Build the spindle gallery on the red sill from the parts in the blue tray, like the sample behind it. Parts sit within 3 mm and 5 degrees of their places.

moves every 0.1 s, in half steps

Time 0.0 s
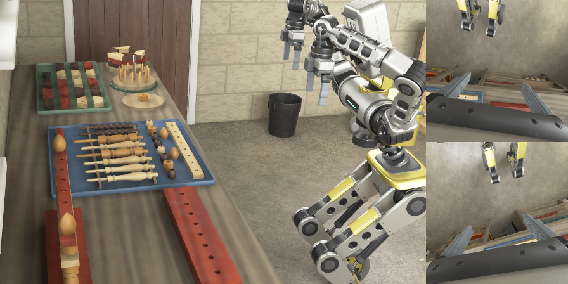C525 R581650744500600500516500401110e610616806 L589648655500600500515500401110e647617621

hold
L499510496502506506500
L494524489503516514500
L490540478503528522500
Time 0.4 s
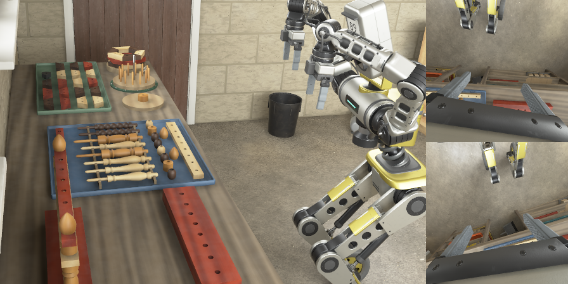C525 R581650744500600500516500401110e610616806 L588652654493600502508502400110e649619618

L486554471506538530500
L484564467508544535500
L484566467507546538500
L485566469507544538500
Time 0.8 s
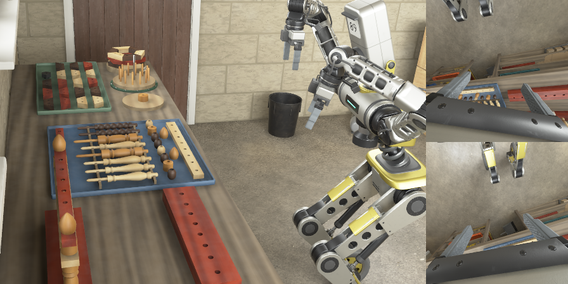C525 R581650743500600500516500401110e610616806 L585665647470595512474505403110e656635603

L486564471507544538500
L487556475507538532500
L491542480504530524500
L494524489503518516500
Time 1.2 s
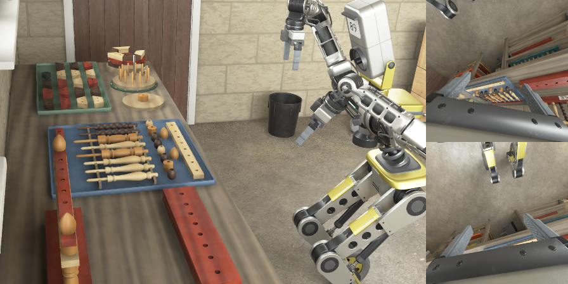C525 R581650743500600500516500401110e610616806 L582676642455586526450500413110e663656594

L498512494500508506500
hold
L500502500500500500500
L500500500
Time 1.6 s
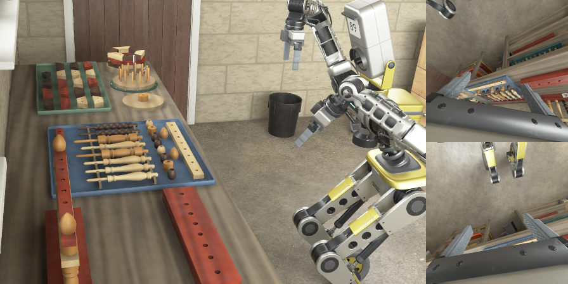C525 R581650744500600500515500401110e610616806 L582677642454585527448500414110e664660593

hold
hold
hold
R500496500 L500496500
R500488500e500488500 L500488500e498490501
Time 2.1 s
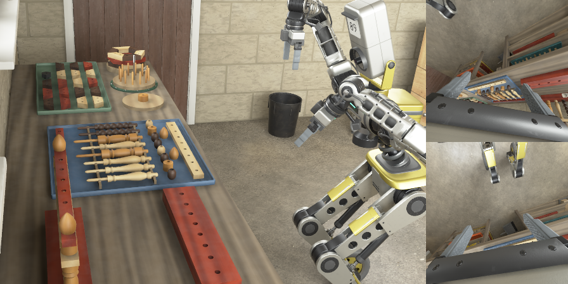C525 R581649743500600500515500401110e610616806 L582676642454585527449500414110e664660593

R500476500e500474500 L500476500e497476499
R500464500e500462500 L500464500e500464500
R500456500e500458500 L500454500e500456500
R500446500e501456497 L500446500e498450501
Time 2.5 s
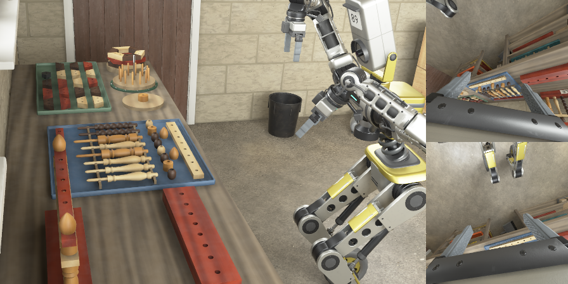C525 R581641743500600500515500401110e610609806 L582667642454585527449500414110e663653593

R500450500e499456498 L500450500e498452501
R500454500e500456500 L500454500e500454500
R500458500e500456500 L500458500e500456500
R500458500e500458500 L500458500e500458500
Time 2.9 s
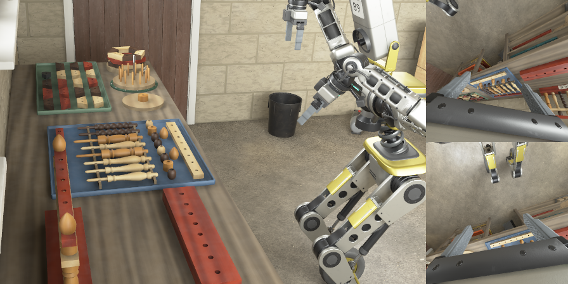C525 R581631744500600500515500401110e610599806 L582657642454585527449500414110e663642593

R500460500e500460500 L500460500e500460500
R500460500e500460500 L500460500e500460500
R500458500e500458500 L500458500e500458500
R500458500e500458500 L500458500e500458500
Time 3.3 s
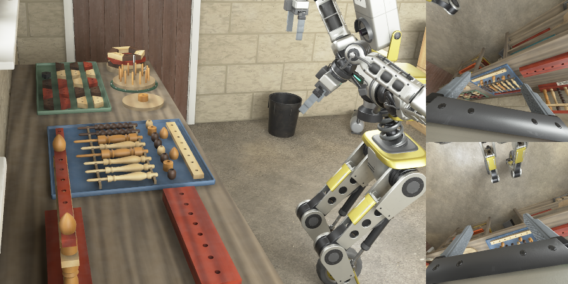C525 R581622744500600500515500401110e610590806 L582648642454585527449500414110e663634593

R500460500e500458500 L500460500e500460500
R500462500e500460500 L500462500e500460500
R500460500e500460500 L500462500e500460500
R500460500e500460500 L500460500e500460500
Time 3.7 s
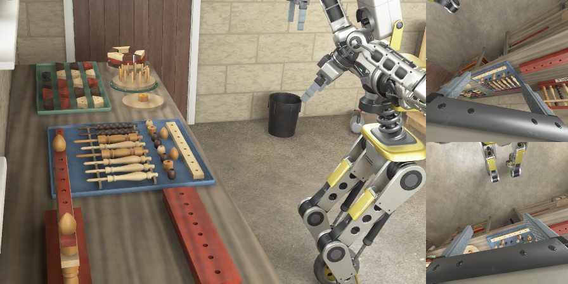C525 R581613744500600500515500401110e610582806 L582640642454585527449500414110e663625593

R500460500e500460500 L500460500e500460500
R500464500e499460503 L500462500e500462500
R500470500e499460504 L500470500e501466497
R500482500e499472504 L500482500e501478497
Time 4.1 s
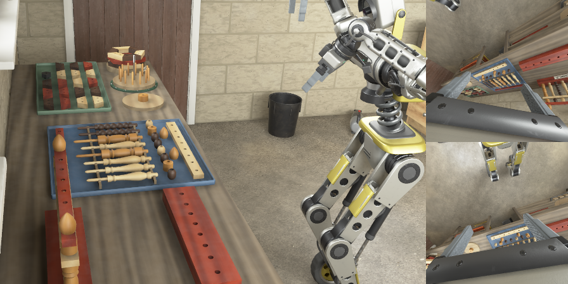C525 R581606743500600500516500401110e610573806 L582633642454585527448500414110e663617593

hold
L500500500
hold
hold
hold
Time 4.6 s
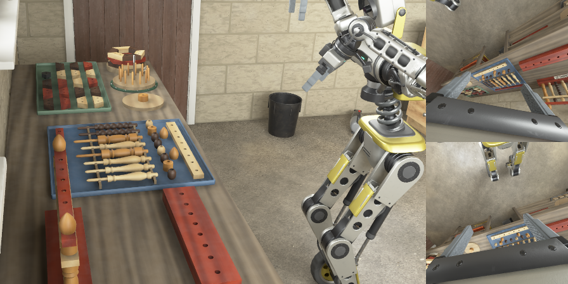C525 R581606744500600500516500401110e609572806 L582633642454585527449500414110e663616593

B501500506
B503500518
B506500534
R499500498 L501500497 B509500548
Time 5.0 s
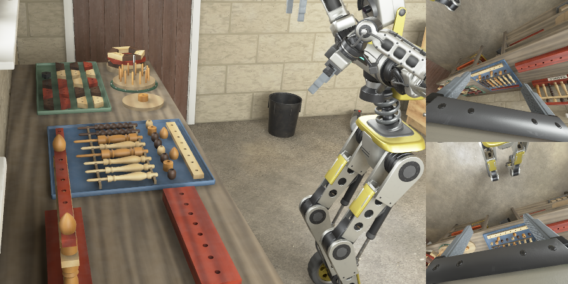C525 R578606738500600500522500403110e604572803 L586632636453585524455500411110e669616593

B511501560
R499500498 B513501568
B513501572
B513501572
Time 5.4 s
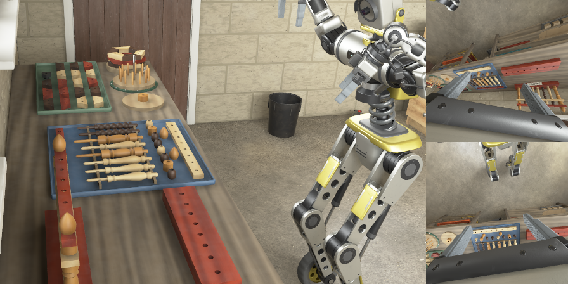C525 R571606718500600500541500409110e585571789 L600633621449585514473500404110e689616595

B513501569
B512500563
B509500553
B507500541
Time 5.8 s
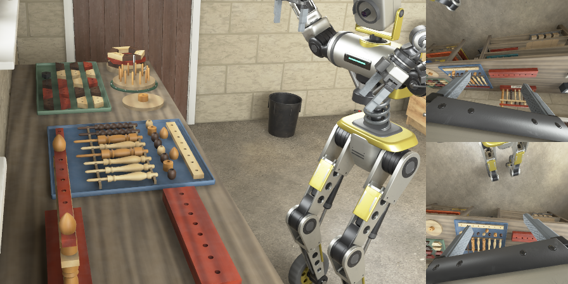C525 R569606701500600500557500418110e569571772 L614633610447585505491500400110e707616601

B505501526
B503500511
R499500503 L498500501 B506500502
B516500499
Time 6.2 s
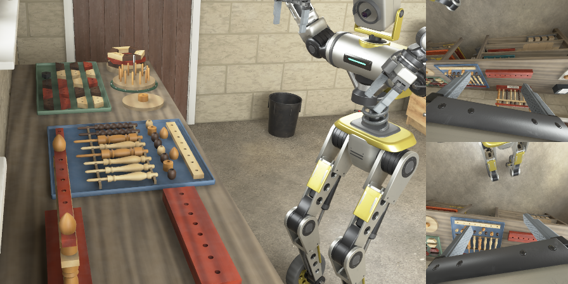C525 R568606698500600500559500420110e565572767 L617632608447585503494500400110e711616602

B529500499
B541500500
B550500500
L497500499 B558500500
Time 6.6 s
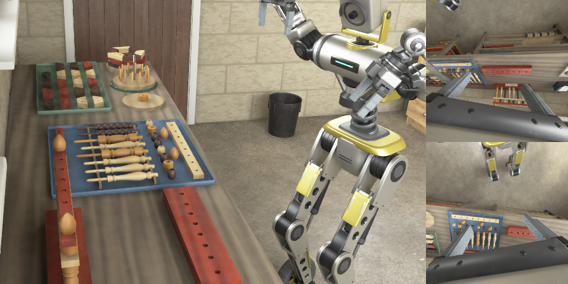C525 R553606687500600500559500419110e552572758 L602632597447585503494500400110e699616593

B563500500
B566500500
B566500500
B564500500
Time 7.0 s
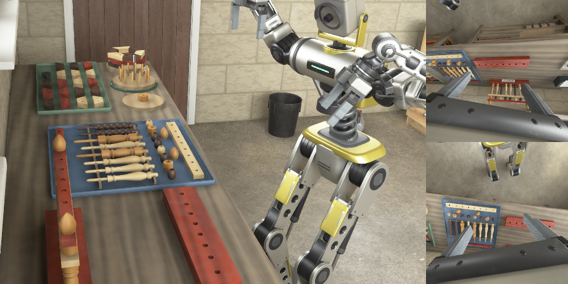C525 R530606670500600500559500419110e530572741 L579632580447585503494500400110e676616577

B560500500
B554500500
B546500500
B536500500
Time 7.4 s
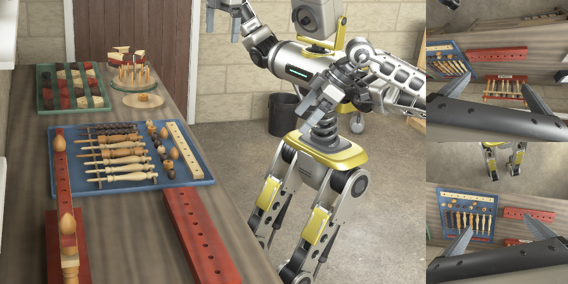C525 R512606657500600500559500419110e511572727 L561633567447585503494500400110e657616563

B525500500
B513500500
B508500507
B516501522
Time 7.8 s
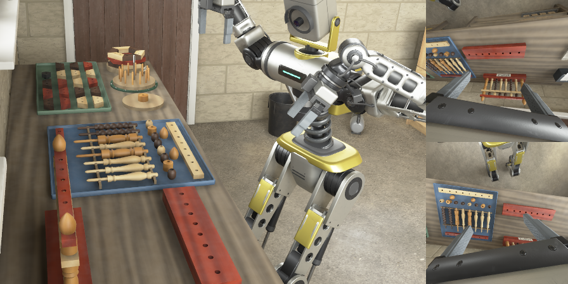C525 R508605651500600500561500421110e502572719 L558632562447585501496499400110e653616558

R501500497 B531501539
B542502550
L498504494 B542502550
L503500501 B533501539
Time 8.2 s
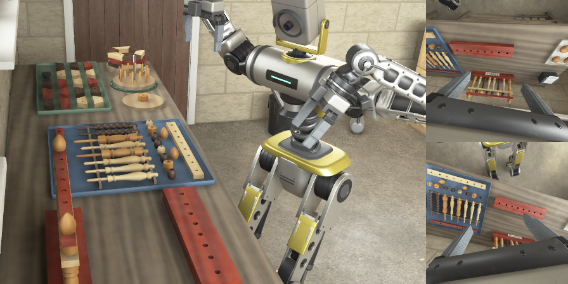C525 R499606629500600500571500429110e488572700 L561633548447585495509500400110e655616557

B517500520
hold
R500498506 L499496504
hold
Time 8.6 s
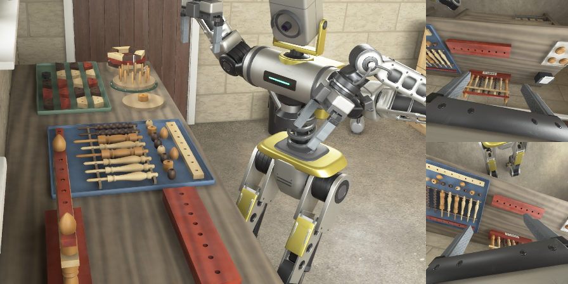C525 R499606627500600500572500431110e483572694 L561632547447585494511500401110e655616557

hold
L499502498
hold
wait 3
R504502499499500498500
